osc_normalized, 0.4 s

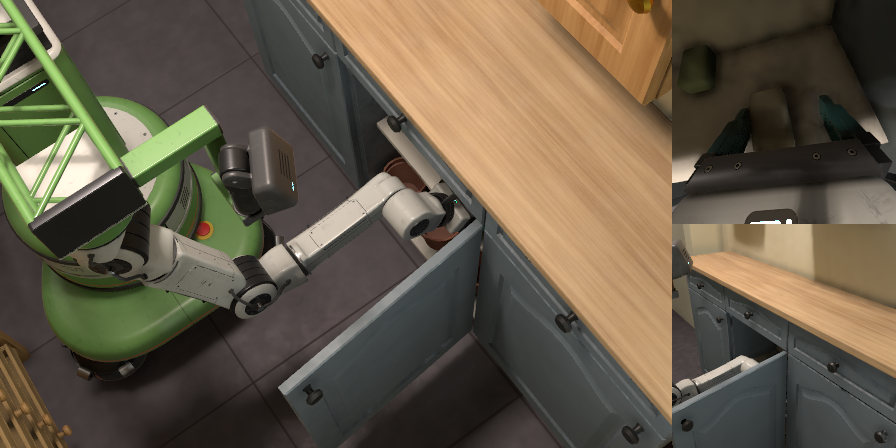R 463 636 26, 4 77 -64, 100 -6 -1, 94. Camera 1064 76 1793, -38 15 -91, 56 82 -10

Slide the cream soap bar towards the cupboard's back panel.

[0.201, -0.003, -0.005, 0.000, 0.000, 0.000, -1.00]
